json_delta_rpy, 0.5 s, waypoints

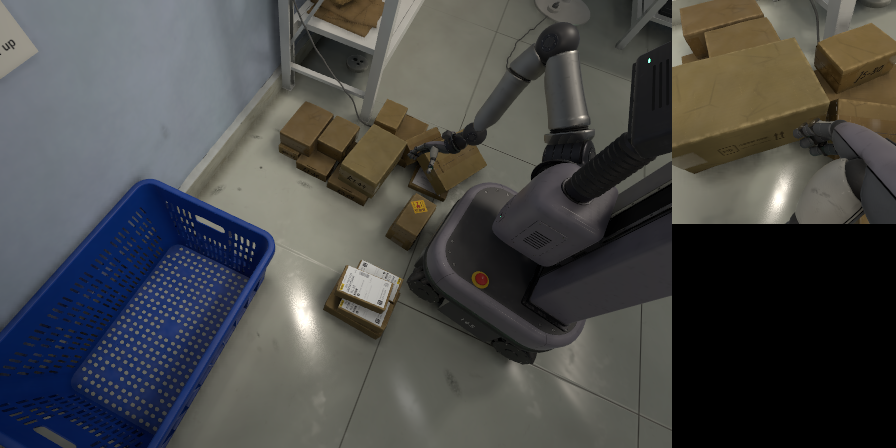R 399 -139 174, 12 73 -67, 72 -53 -45, 81, tips 13 -23 96, 18 103 96, 3 103 98, -11 103 94. Base. Camera 287 652 1104, 19 -41 -89, -81 -58 10

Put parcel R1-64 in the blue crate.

{"arm": {"position": {"x": 19.7, "y": 25.9, "z": -33.2}, "rotation": {"roll": 18.5, "pitch": 11.2, "yaw": -29.0}, "thumb": {"thumb_x": 0.0, "thumb_y": -0.3, "thumb_z": -0.3}, "index": {"index_x": -0.1, "index_y": -0.9, "index_z": -0.1}, "middle": {"middle_x": 0.0, "middle_y": 0.2, "middle_z": -0.1}, "ring": {"ring_x": -0.1, "ring_y": 0.6, "ring_z": -0.4}}}
